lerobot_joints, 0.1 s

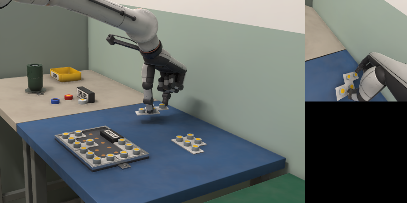R joints -4 26 84 9 41 -41, 767 118 57, 2 0 -100, 92 38 2, 43, tips 22 22 177, 21 109 178, 9 63 93, -14 59 83, -31 58 75. Torso joints 307. Base. Camera 29 -919 449, 54 79 -29, 83 -56 4
{"j1.pos": -4.5, "j2.pos": 25.6, "j3.pos": 84.2, "j4.pos": 8.6, "j5.pos": 40.8, "j6.pos": -40.7, "grip.pos": 31, "thumb_x.pos": 21.5, "thumb_y.pos": 21.8, "thumb_z.pos": 176.8, "index_x.pos": 21.3, "index_y.pos": 108.7, "index_z.pos": 178.3, "middle_x.pos": 8.8, "middle_y.pos": 62.8, "middle_z.pos": 92.6, "ring_x.pos": -14.2, "ring_y.pos": 58.5, "ring_z.pos": 82.7, "little_x.pos": -30.7, "little_y.pos": 58.4, "little_z.pos": 74.7, "t1.pos": 306.5, "forward.pos": 0.0, "left.pos": 0.0, "turn_left.pos": 0.0}

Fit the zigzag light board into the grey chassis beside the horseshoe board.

{"j1.pos": -3.2, "j2.pos": 20.3, "j3.pos": 89.9, "j4.pos": 12.5, "j5.pos": 43.1, "j6.pos": -48.5, "grip.pos": 20, "thumb_x.pos": 21.9, "thumb_y.pos": 28.0, "thumb_z.pos": 176.5, "index_x.pos": 21.8, "index_y.pos": 102.2, "index_z.pos": 177.8, "middle_x.pos": 8.8, "middle_y.pos": 63.1, "middle_z.pos": 91.6, "ring_x.pos": -14.6, "ring_y.pos": 60.2, "ring_z.pos": 82.0, "little_x.pos": -30.0, "little_y.pos": 58.3, "little_z.pos": 74.7, "t1.pos": 306.5, "forward.pos": 0.1, "left.pos": 0.0, "turn_left.pos": 0.0}
